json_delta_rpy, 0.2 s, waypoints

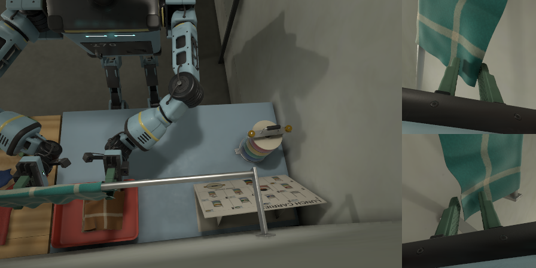R 702 -236 372, 79 -3 62, -62 6 79, 29. L 701 -5 365, 79 -1 61, 61 -7 -79, 28. Base. Camera 831 164 1106, -35 14 -93, 12 99 10

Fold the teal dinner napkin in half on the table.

{"right": {"position": {"x": 0.0, "y": 0.0, "z": -0.1}, "grip": 0.19}, "left": {"position": {"x": 0.6, "y": -0.6, "z": -3.3}, "grip": 0.15}}
